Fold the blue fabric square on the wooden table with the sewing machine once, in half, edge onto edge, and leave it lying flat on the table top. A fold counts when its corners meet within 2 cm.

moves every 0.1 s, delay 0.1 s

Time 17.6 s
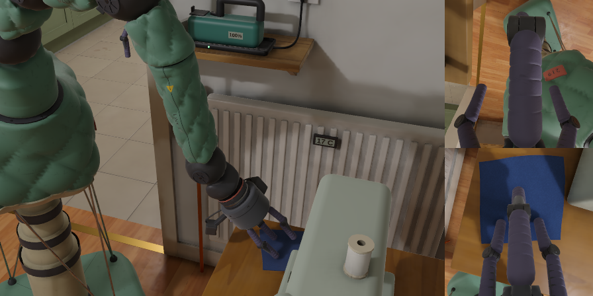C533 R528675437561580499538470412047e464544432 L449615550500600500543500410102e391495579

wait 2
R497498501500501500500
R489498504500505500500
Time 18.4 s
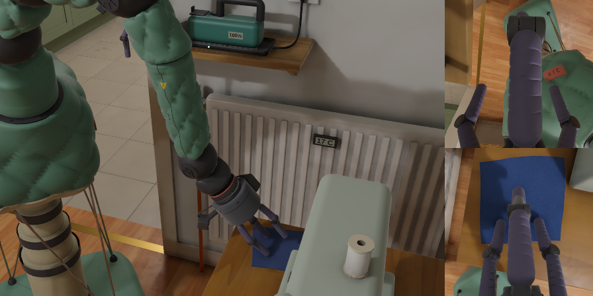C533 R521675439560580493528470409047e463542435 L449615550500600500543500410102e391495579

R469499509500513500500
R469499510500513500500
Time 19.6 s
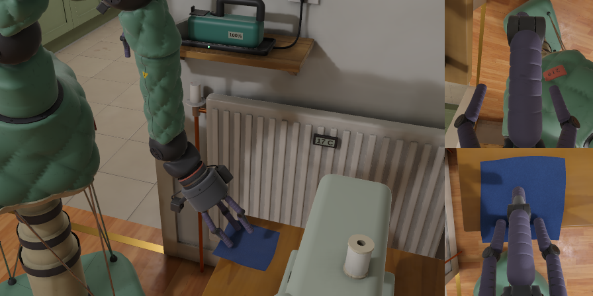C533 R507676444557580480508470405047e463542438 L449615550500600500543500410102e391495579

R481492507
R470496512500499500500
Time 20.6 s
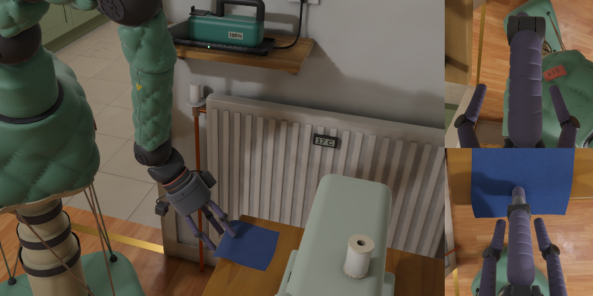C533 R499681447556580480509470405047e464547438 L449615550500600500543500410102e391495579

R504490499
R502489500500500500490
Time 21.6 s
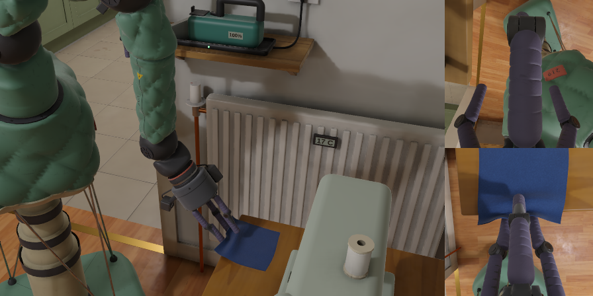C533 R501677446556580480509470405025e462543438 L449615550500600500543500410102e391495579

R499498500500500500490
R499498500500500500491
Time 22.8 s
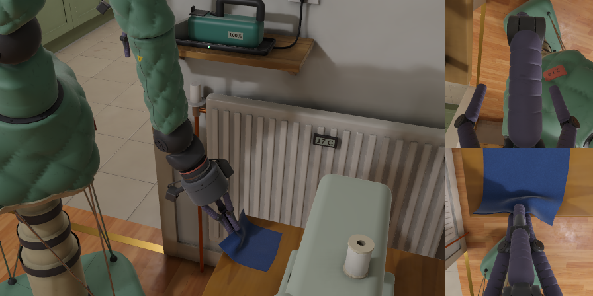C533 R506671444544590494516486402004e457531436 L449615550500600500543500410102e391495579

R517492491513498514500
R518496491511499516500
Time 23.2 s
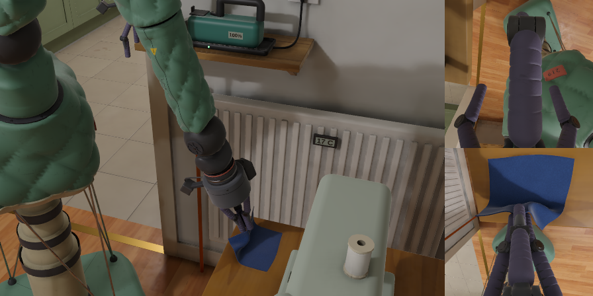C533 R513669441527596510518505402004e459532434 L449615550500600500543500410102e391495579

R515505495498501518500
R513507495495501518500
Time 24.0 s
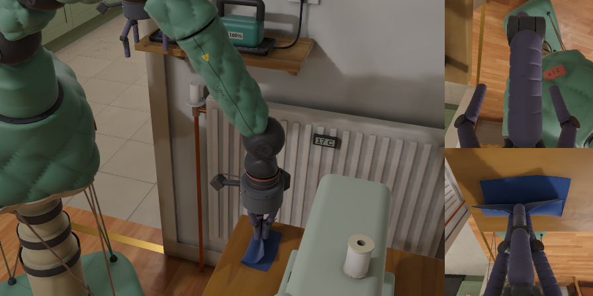C533 R519672439503600507515507401004e467539437 L449615550500600500543500410102e391495579

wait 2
R499498501500500500536
hold
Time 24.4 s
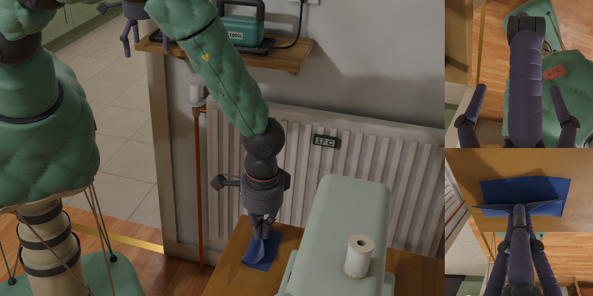C533 R519672439503600507515507401004e467539437 L449615550500600500543500410102e391495579

hold
R499498500
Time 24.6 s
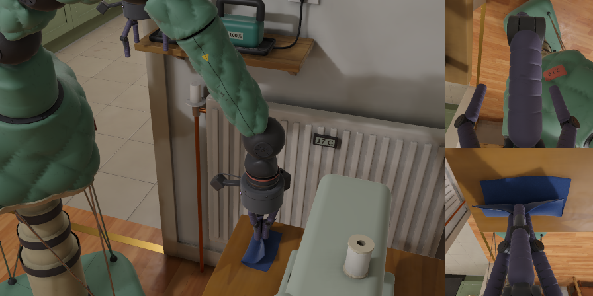C533 R519672439503600507515507401013e467539437 L449615550500600500543500410102e391495579

hold
hold
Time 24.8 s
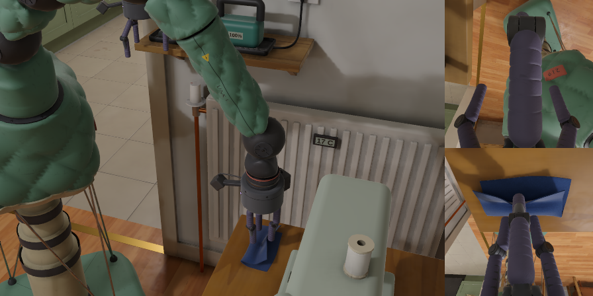C533 R519672439503600507515507401040e467539437 L449615550500600500543500410102e391495579

R500498500499500499500
R505497498498500497500
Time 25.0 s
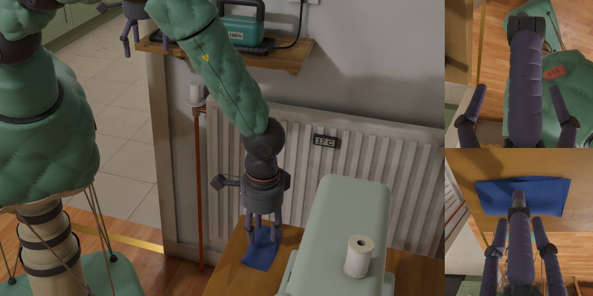C533 R519672439503600507515507401040e467539437 L449615550500600500543500410102e391495579

R509494497498500495500
R510486496498500494500
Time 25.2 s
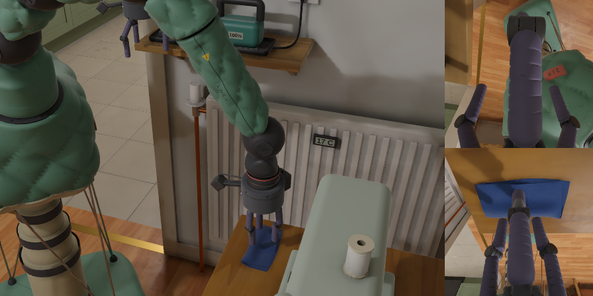C533 R521672438505600506515505401040e467539437 L449615550500600500543500410102e391495579

R506477498498500494500e496484500
R497465501
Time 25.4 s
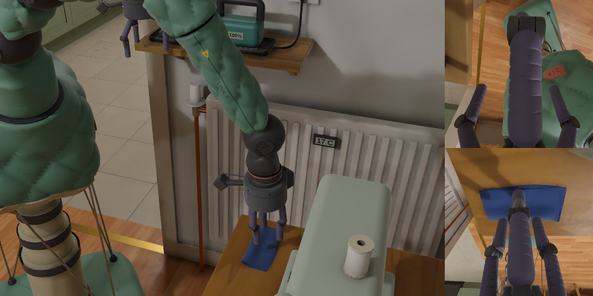C533 R522668438509599505515503401040e466536437 L449615550500600500543500410102e391495579

R486457505
R474454510
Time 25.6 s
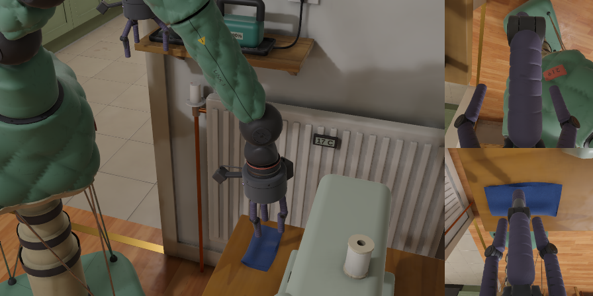C533 R521661438511599504515502401040e463529438 L449615550500600500543500410102e391495579

R464457514
R461465515
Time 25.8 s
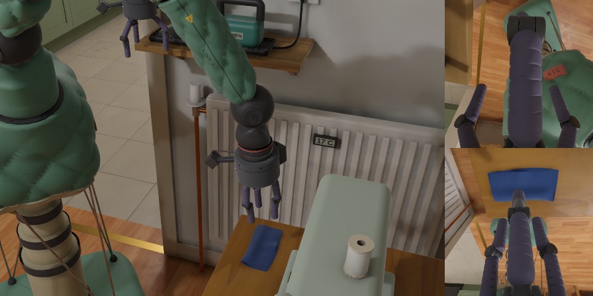C533 R515653440511599504515502401040e457522439 L449615550500600500543500410102e391495579

R466474513
R478485509
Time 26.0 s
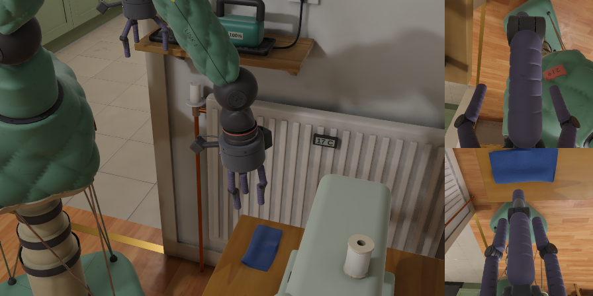C533 R509648443511599504515502401040e451516440 L449615550500600500543500410102e391495579

hold
hold
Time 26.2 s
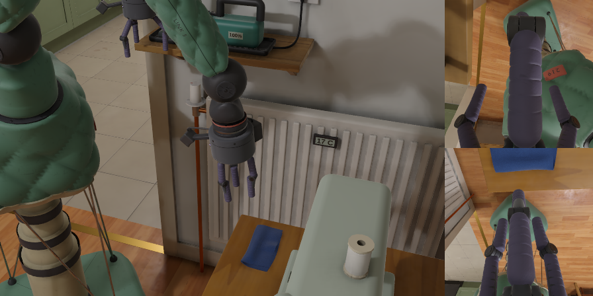C533 R506647444511599504515502401040e449514441 L449615550500600500543500410102e391495579

hold
hold
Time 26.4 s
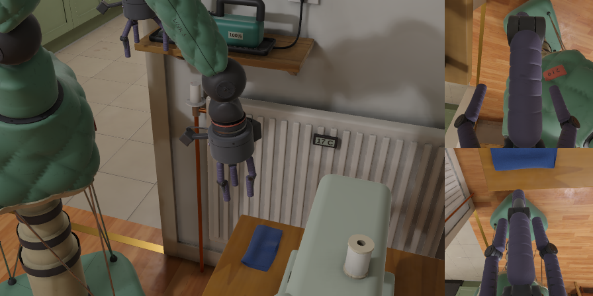C533 R507647444511599504515502401040e450514441 L449615550500600500543500410102e391495579

hold
hold
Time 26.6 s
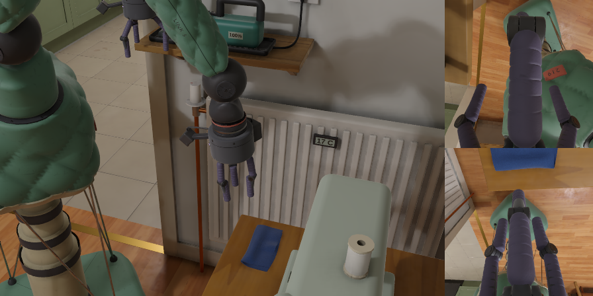C533 R506647444511599504515502401040e450514441 L449615550500600500543500410102e391495579

hold
hold
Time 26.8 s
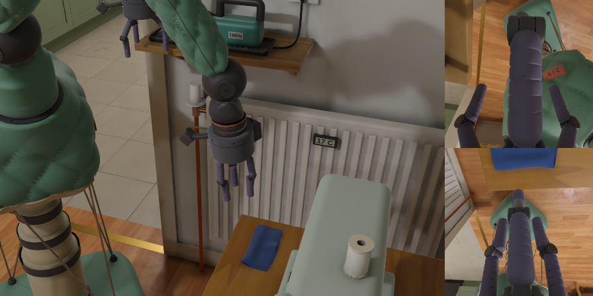C533 R506647444511599504515502401040e450514441 L449615550500600500543500410102e391495579

hold
hold
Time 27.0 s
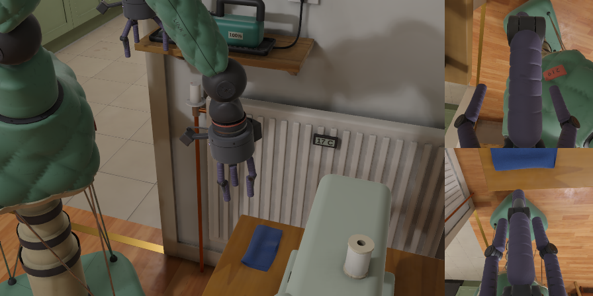C533 R507647444511599504515502401040e450514441 L449615550500600500543500410102e391495579

hold
hold
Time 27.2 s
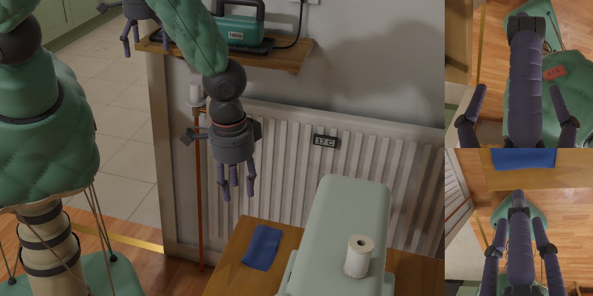C533 R506647444511599504515502401040e450514441 L449615550500600500543500410102e391495579

hold
hold
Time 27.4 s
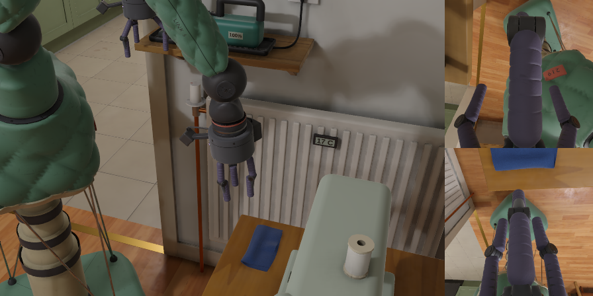C533 R506647444511599504515502401040e450514441 L449615550500600500543500410102e391495579

done
